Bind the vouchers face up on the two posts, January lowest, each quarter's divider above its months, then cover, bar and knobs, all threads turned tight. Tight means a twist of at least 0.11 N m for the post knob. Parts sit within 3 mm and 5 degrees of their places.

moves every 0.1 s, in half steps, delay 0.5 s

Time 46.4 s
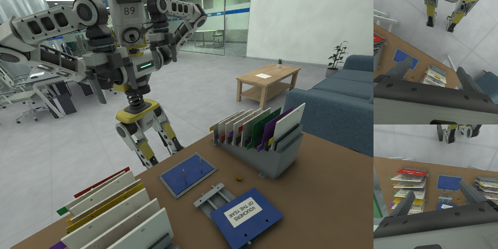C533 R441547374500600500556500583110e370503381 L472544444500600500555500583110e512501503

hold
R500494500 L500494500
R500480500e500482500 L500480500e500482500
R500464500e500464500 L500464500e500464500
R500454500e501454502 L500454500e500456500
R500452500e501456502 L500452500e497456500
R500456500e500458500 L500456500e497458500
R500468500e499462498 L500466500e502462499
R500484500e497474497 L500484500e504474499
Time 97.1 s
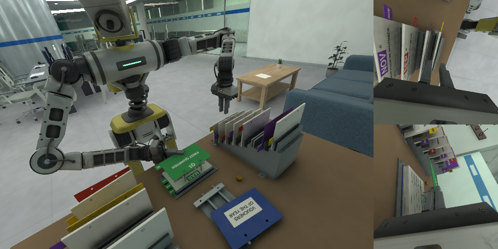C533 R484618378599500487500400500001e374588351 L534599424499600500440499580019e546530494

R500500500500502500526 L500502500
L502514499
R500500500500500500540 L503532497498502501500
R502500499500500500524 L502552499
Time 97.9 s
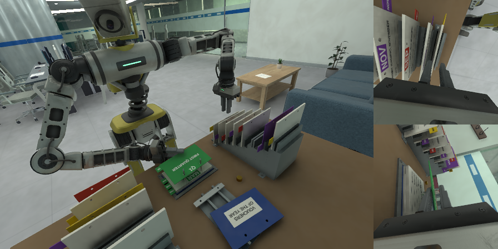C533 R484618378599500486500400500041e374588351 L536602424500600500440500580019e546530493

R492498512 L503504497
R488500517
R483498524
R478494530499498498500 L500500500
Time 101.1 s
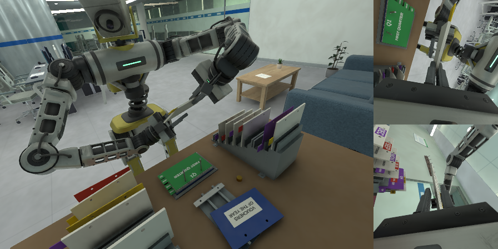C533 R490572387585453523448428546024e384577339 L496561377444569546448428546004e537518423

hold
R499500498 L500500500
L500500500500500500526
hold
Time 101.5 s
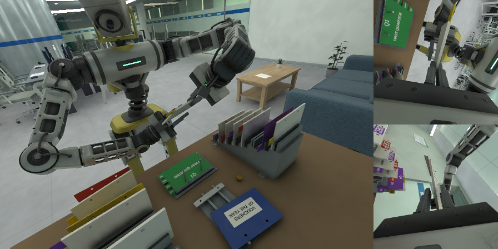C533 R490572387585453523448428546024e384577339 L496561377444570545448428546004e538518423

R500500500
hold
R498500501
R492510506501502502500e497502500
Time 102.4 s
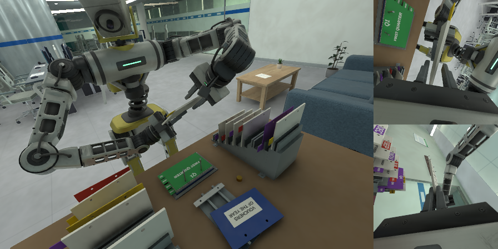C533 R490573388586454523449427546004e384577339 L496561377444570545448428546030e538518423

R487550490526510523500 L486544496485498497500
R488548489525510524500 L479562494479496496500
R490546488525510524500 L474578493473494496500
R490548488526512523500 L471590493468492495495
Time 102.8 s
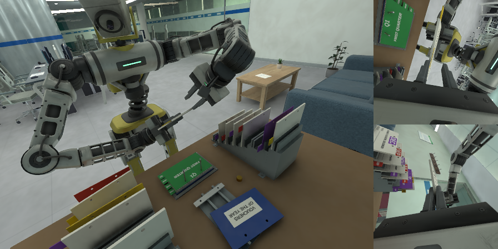C533 R484582390591461513459417538004e378581344 L495563377444570544448429547030e538518424

R488550489526512523500e486508514 L470594491465492495500
R490550488525510521500 L470590491468494495500
R494552487524508520500 L472580491471494496500
R497552484519508518500 L478566492475494497500e507522512
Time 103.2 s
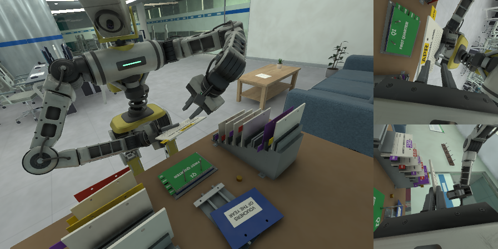C533 R482593388597477500477406524004e372585348 L491576376445577531445438556027e541522427

R501542486512506511500 L483548495482496497500e503510503
R506530488 L490532498487498497497
R504518492501500502500 L496516498
hold
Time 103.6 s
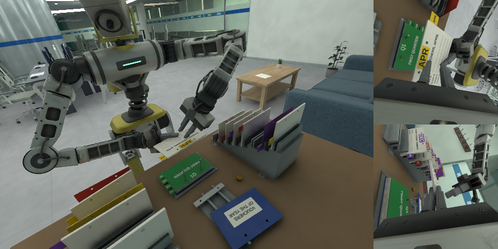C533 R480604385599494489495400506004e369586351 L484595374447584509440455566022e544529432

L499498498500498500500
R500498500
hold
hold
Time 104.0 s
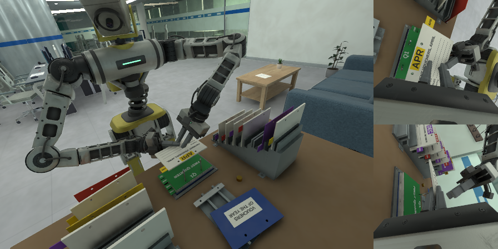C533 R480612383599500486500400500004e370586352 L482603374448585500438463569019e545531433

hold
R508500488
R518502478
R520508476
R513514484
R505516491
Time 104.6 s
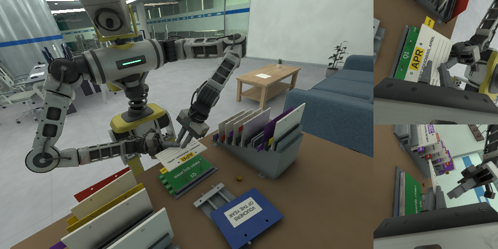C533 R480612382599500486500400500004e370586352 L482603373448585499437463568019e545531433

R502518496
R500520500
R498518501
R498510501
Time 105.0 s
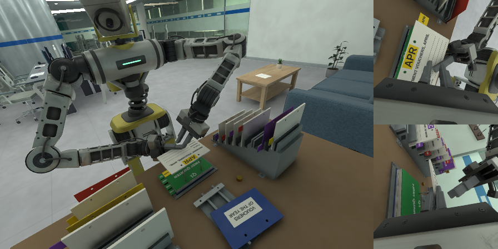C533 R484613378599500486500400500004e372586351 L482603373448585499437463568019e545531433

hold
hold
R501500502500498500523 L504498499497502500500
R500500500500498500540 L510496497493502498500
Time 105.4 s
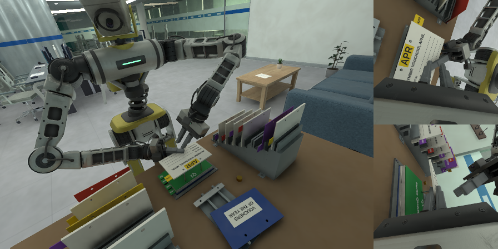C533 R484617378599500486500400500004e373587352 L482603373448585499437463568019e545531433

R500500500500500500540 L513492494491502495500
R500500500500500500536 L516490492487502493500
L522486490484504493500
R498500501 L530484486480506491503
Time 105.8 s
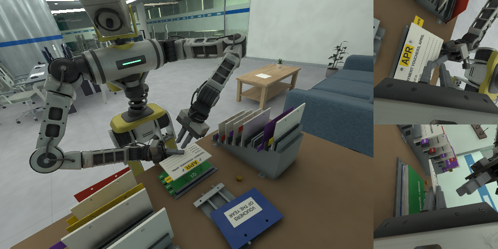C533 R484618378599500487500400500006e373587352 L482603373448585499438463569019e545531433

R492500512 L530480483477506490500
R482498525 L531480485474506490500
R469494541501498502500 L533478484474506490500
R462488549507494505500 L533478484476504489500
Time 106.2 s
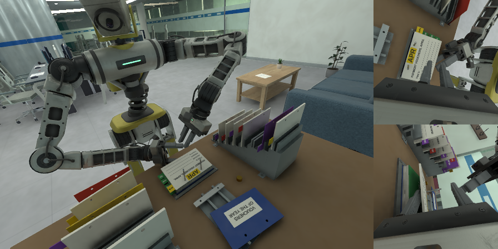C533 R484618378599500487500400500073e373587351 L486600372452587491438473573019e546529436

R474478529514488511500 L533480484476504489500
R493470503521480516497e484458461 L531480485476506489500
R507466487524476517497 L533478484476506489500
R511464478525476518496 L533478484476506489503
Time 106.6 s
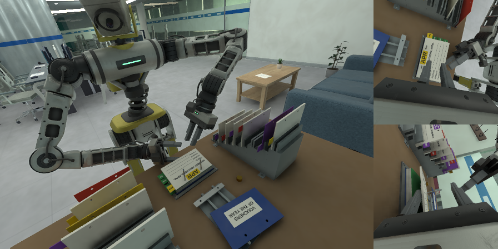C533 R480617383599501488501400499073e371588353 L493596368458588477440492580022e548527442

R516462469525476518500 L533478484474506490500
R523462461522476518493 L533478484474506490500
R529462453522476518500 L533478484476506489500
R531462446525476518492 L531476485476506489500e503496526
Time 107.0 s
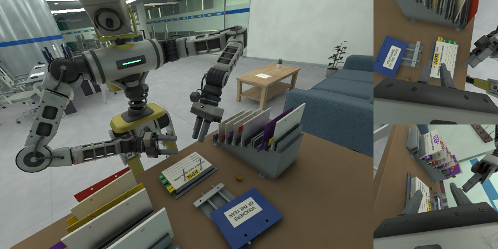C533 R477612385599512502512402486070e366580347 L500591364464585462444513582022e550526448

R529462443525478521500 L531476485476504489500
R521462444523480525493 L533476484476504489500
R513462446521484529500 L533476484474506490500
R503464446518490532493 L531476485474506490503
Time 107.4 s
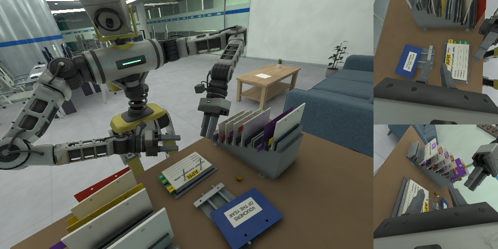C533 R482603377594524523530409473058e368567337 L508586361469579447449533580025e551526455

R489466452514496533500 L533476486476506489500
R476470458509502536495 L531476485476506489500
R462478466502508537500 L531476485474506490500
R454484475498512535497 L531476485474504490500
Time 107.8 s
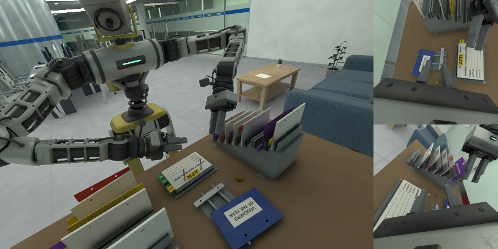C533 R487595365584535541551422463043e374552329 L515581357472570434456552573025e552527460

R448488480495514535500 L533476486476504489500
R445492483492516535497 L530474486476506489500
R444496481489516534500e490420519 L528476487477506490500
R442496480489518534500e482442519 L528476487477506490500
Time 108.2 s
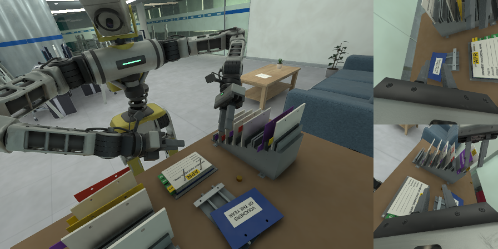C533 R482588355573553544569441457031e375532326 L522575354474558423464568564028e552529465

R439498475489518534500e480456519 L522480490480504491500
R437500474491518533500e475468517 L519484492484502493500
R436502469491518533500e474488513 L513488494489502496500
R437506466489518534497e475500507 L509494495493502498500
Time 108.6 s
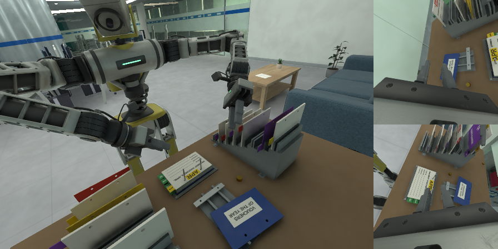C533 R470587351561573532576458451025e373512329 L528570351475545414472581551028e552532468

R436506462489516534497e475508505 L503498497
R434508460491516533503e478514502 L500498500499500498500
R433510456491518533500e480518501
R434510453491518533504e483522498
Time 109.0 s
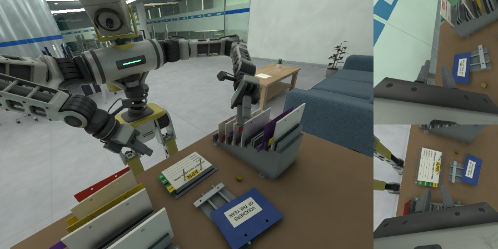C533 R456586345544588519578474443025e367506333 L533566349475535410478588541028e552537470

R439510457491516530500e485528497
R446510462493512526500e487524497
R459508472495510519500e493518498
R475504482496506514500e500512497
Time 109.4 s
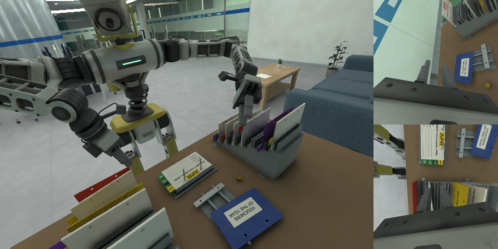C533 R441588336522597507575488434025e362509333 L533566349475534409479589539028e552538470

R488502492e502504499
hold
R500500500
hold
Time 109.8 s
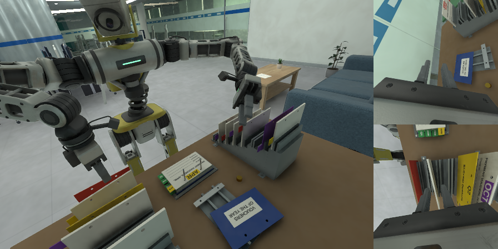C533 R429590328503600501569499427026e359514333 L533566349475534409479589540028e552538470

R500502500
R498514504e496512498 L496502501497502500500
R495532507e496530495 L490502503496502498503
R495554504e497542493 L484504505493502495500
R498566501e505538491 L478502508491502495500
R502558499e511526491 L472504510488502494500
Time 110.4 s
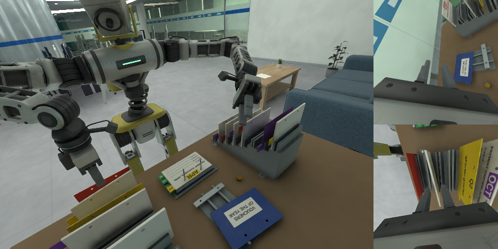C533 R428590327500600500568500427026e359514333 L533566349475534409479589540028e552538470

R502540499500502500474 L468506511484502493500
R500518500 L459508513481502490500
L454508514478504489503
R500498500 L453506515478504489500
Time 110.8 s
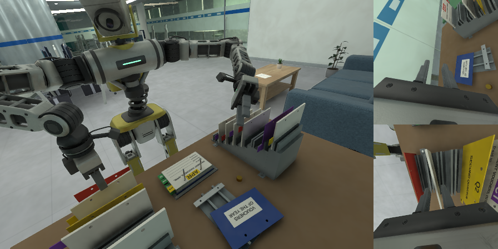C533 R427599328500600500568500427026e359522331 L530566350474531408482591536031e551539471

L453510518481504490500
R500496500 L453506515478504489500
R500492500 L451508516478504489500
R500482500 L453508518478504489500
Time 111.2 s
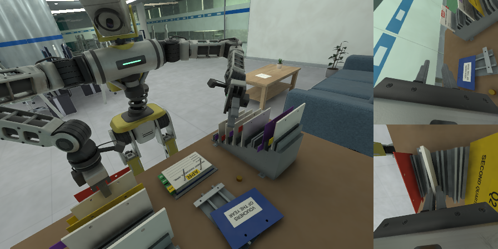C533 R427606328500600500568500426004e360524330 L523568352474521406488596524032e551538473

R500470500 L454506517478504489503
R500450500 L453506518478504489500e499516486
R501432502 L453508518478504489503e499516483
R506416508501500502500 L453508518480504488500e496526485
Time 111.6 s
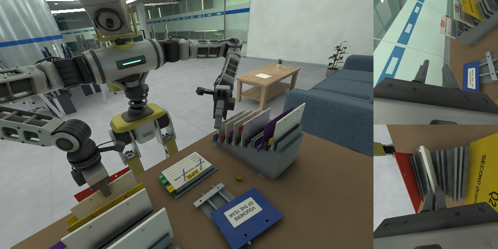C533 R427606328500600500568500426004e360524331 L512569356473507404497600508034e551542472

R516406513504502502500 L453508518481504490500e493530485
R531410526509504505500 L454506517478504489500
R549422538516506510500 L453508518478506489500
R561432546520508512500 L453510518478504489500
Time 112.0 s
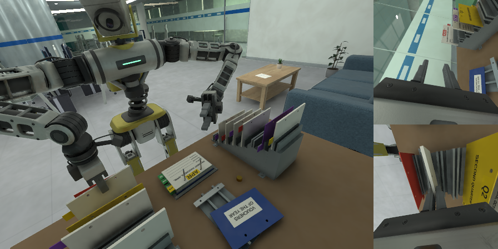C533 R427597328500600500568500426005e358521332 L502571360470494405505600492039e551546469

R569440550523510515500 L453510518478504489503
R569450547527512517500e597468493 L453510518478504489500
R569462544528514516500e594478498 L455508518480504488500
R566472540528514516500 L454508519481504490500
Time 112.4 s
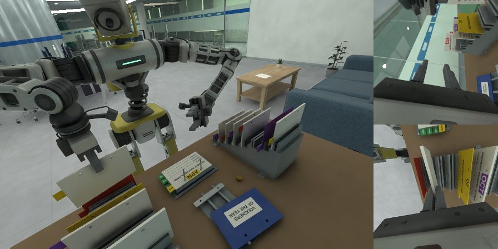C533 R432578332497600505566506425004e364512331 L491573364466481408513596476039e549552466

R562478535529514517500 L451508519480504491500
R561484530529514517500 L453510518478504489500e484526471
R561486530528512516500 L454508517478504489497
R561486530528512516500 L459502510481504490500
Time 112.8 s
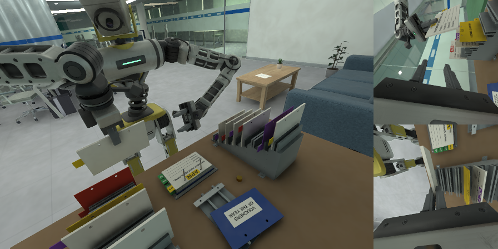C533 R447565342486596524557527423004e385506330 L481575368462469413520589460042e547560462

R558488530527512517500 L468492502485504491490
R549496532523512515500 L484484490489502493500
R536504535519510510500 L498478481495502497495
R517512530512506506500 L503480482
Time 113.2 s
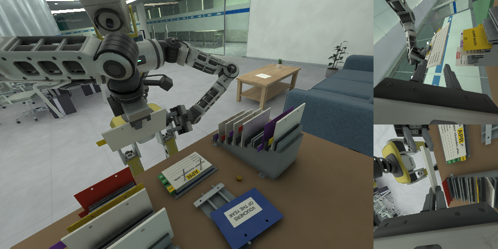C533 R461561350478586546544551426004e403508330 L471577372456459420526580446040e543566456

R502516522 L503486487500500500500
R497512513
L502498499
hold
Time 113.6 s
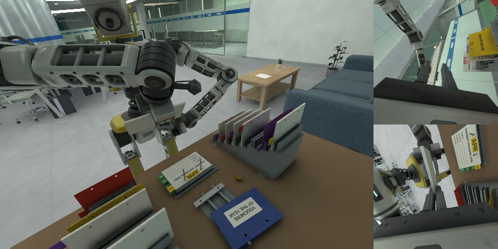C533 R473559357474573564531569434004e417514333 L465574371452454425529572437023e542567452

L500500500500500500476
hold
hold
hold
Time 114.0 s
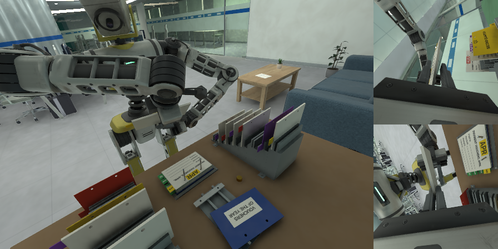C533 R474561361474570567529572436004e417516333 L466572369452454426529572437024e542566452

R500500500500500500526
hold
hold
hold
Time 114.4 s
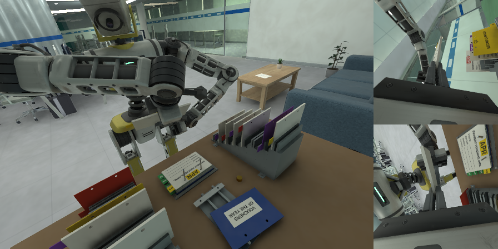C533 R474562361474570567529572436004e417516333 L466572369452454426529572437004e542566452

L501500502
L498508507501498502500
L494520518505498503500
L493536526512496508500
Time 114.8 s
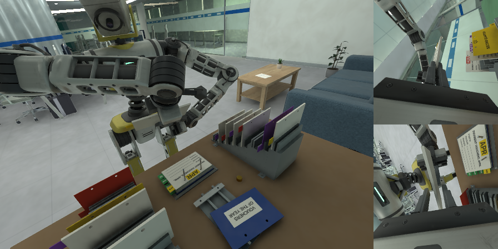C533 R474561361474570567529572436030e417516333 L466572369452454425529572437004e542566452

R500502500 L494548531519494510500e490522523
R503512503497502497500 L500552526524492514500e490520523
R505526509497502493497 L507550515527490517500e492518525
R509544514494502487500e487504493 L512550508529490517500e493516523
R511562517489504480500e482508491 L513548507531490519500e495512522
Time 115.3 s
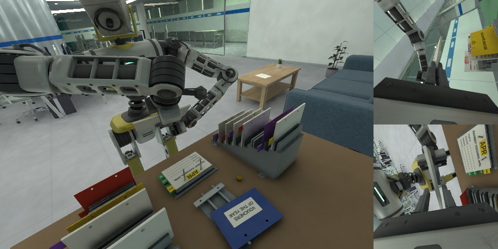C533 R474562361474570567529572436030e417516333 L465575372454455423528575440004e541569454

R515578521487506474500e474516487 L513548507531488519500
R516588526487508472495e476524486 L513548507529488517500
R517592527486508470500e477528488 L515548506529490517500
R519590526486506470500e485528491 L515550506528490519500
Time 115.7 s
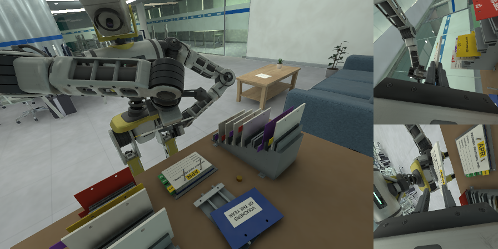C533 R474566363477572566531569435027e415517332 L465586376464466413522587457004e539573460

R516580523486506473500 L517552502525490515500
R514566520488506476500 L517552499520492512500
R510548512492504484500 L513544494513496507500
R506532508494504489497 L511532491508498504500
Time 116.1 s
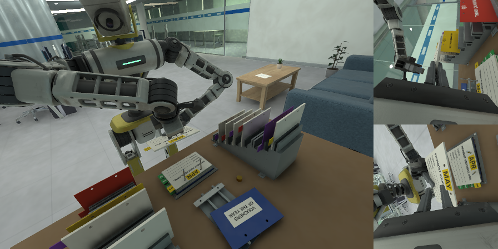C533 R478583368495581559540556427022e411521329 L469597378475483405512597480004e538575464

R504516505498502494500 L506516495
L502504499
hold
hold
